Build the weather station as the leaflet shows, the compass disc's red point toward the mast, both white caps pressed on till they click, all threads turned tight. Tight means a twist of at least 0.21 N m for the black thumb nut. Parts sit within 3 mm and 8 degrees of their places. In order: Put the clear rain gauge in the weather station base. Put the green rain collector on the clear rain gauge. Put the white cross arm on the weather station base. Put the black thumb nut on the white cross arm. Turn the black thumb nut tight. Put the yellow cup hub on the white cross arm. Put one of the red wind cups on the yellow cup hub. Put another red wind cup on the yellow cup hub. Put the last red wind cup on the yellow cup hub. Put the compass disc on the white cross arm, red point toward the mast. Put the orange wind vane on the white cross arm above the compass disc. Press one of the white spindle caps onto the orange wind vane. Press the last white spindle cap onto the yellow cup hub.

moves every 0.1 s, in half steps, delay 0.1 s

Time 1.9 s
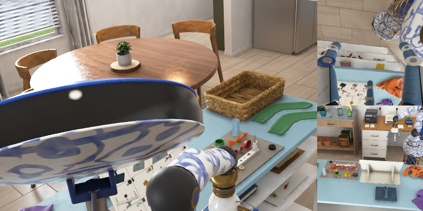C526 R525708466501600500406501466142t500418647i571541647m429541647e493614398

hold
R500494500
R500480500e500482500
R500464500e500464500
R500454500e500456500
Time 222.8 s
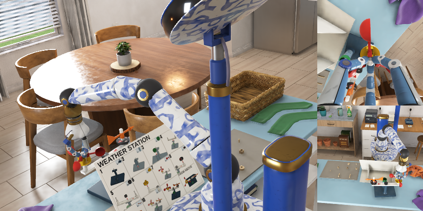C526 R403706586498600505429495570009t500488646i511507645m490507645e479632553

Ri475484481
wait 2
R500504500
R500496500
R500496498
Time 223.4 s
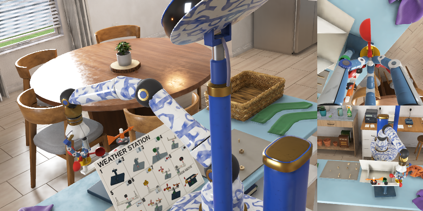C526 R403707586498600505429495570008t500488646i511507645m491507645e479632553

R500494498
hold
hold
Rt500511494i486491492m513490491
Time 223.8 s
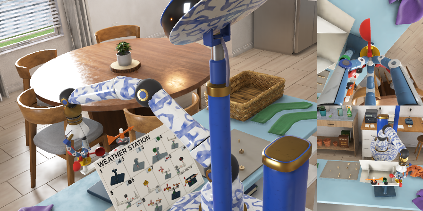C526 R403706586498600505429496570009t500488646i511506645m490507646e479632553

Rt500501500i499500500m501500500
Rt500499500i501500500m499500500
Rt500499500i501501500m499501500
Rt500498499i501501499
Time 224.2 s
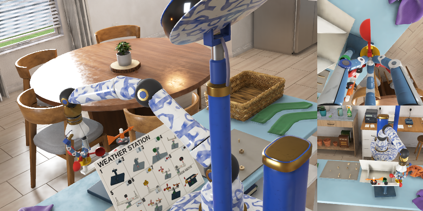C526 R403706586498600505429495570013t500486647i513508646m488508647e479632553

Rt500498499i502501499m499501499
Rt500494500i504502500m496502499
Rm495502499
hold
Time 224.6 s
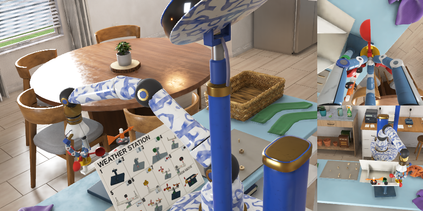C526 R403706586498600505429495570018t500483646i515509646m486509646e479632553

Rm498500501
Rm499500501
hold
hold
R500480500t500494500i506503500m495503500
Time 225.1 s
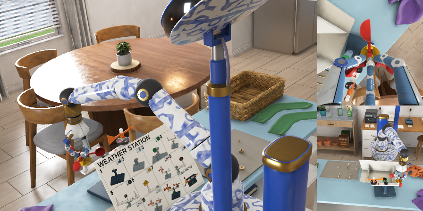C526 R403706586498600505429495570025t500479646i517510646m482510647e479632553

R502458500t500489500i511506500m490506500
R506432496t500485500i514508500m486508500
R512416493e514482493
R525420485e525472489
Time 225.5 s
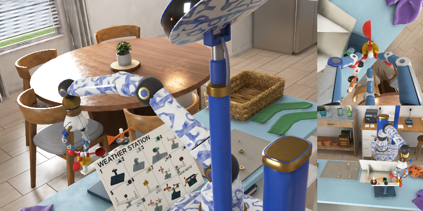C526 R403694585498600505429495570049t500467647i528516646m472516647e480630552

R535434480e535462484
R535452480
R527470485
R515486491
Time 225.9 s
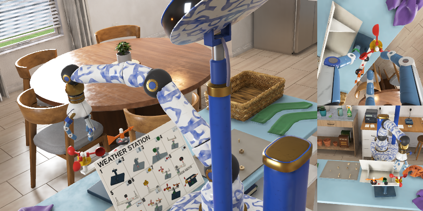C526 R410682582498600506429495570058t500463647i532518646m468519647e487623549

hold
hold
hold
hold
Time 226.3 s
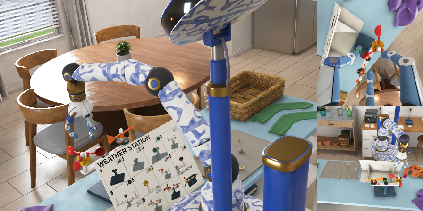C526 R411681581498600505429495570058t500463647i532518646m468519647e488621548

hold
hold
hold
hold
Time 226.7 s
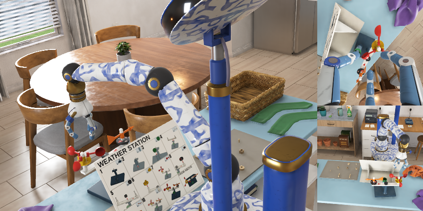C526 R411681581498600505429495570058t500463647i532518646m468519647e488621548

hold
hold
hold
hold
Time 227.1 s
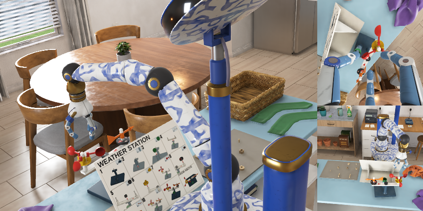C526 R411681581498600505429495570058t500463647i532518646m468519647e488621548

done
